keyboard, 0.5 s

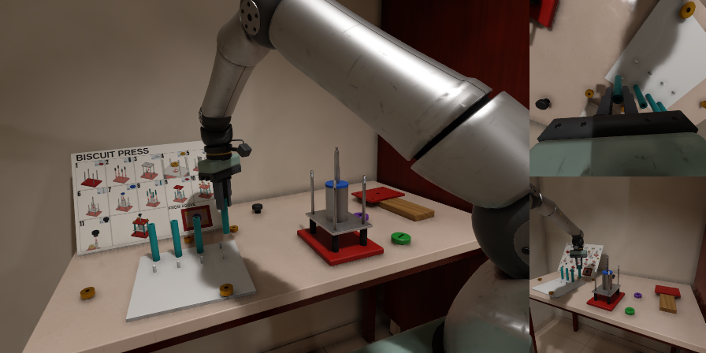R -122 254 753, 0 100 0, -54 0 -84, 17. Base. Camera 387, -1 24 97, 100 6 0

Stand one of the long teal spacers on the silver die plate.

> d90 r70 w15 e16 x17
